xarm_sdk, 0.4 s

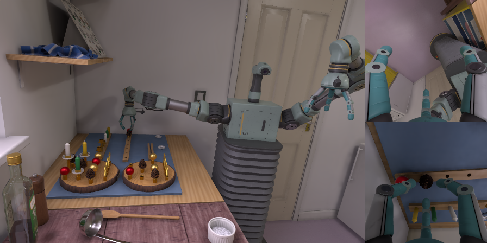R -156 -754 94, 0 0 -100, 92 -39 1, 49, tips 0 -33 147, 28 16 147, -28 16 146. L 421 165 417, 0 0 -100, 0 -100 0, 142, tips 0 82 147, 71 -41 147, -71 -41 147. Base. Camera 1285 -412 568, -96 1 -27, -1 100 8
right.set_servo_cartesian([-156.3, -753.9, 94.5, 179.7, 0.2, 67.0])
right.set_gripper_position(296)
right.move_thumb(0.0, -32.9, 146.7)
right.move_index(28.5, 16.5, 146.7)
right.move_middle(-28.0, 16.2, 146.2)
left.set_servo_cartesian([420.7, 165.2, 417.5, -180.0, 0.1, 0.0])
left.set_gripper_position(850)
left.move_thumb(0.0, 82.0, 146.6)
left.move_index(71.1, -41.1, 146.5)
left.move_middle(-71.1, -41.0, 146.5)
base.move(0.0, 0.0, 0.0)

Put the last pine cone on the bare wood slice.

right.set_servo_cartesian([-156.5, -753.4, 59.3, 180.4, 0.2, 67.0])
right.move_thumb(0.0, -33.1, 146.8)
right.move_index(28.0, 16.3, 146.8)
right.move_middle(-27.8, 16.7, 146.3)
left.set_servo_cartesian([420.6, 165.0, 417.5, -180.0, 0.1, 0.0])
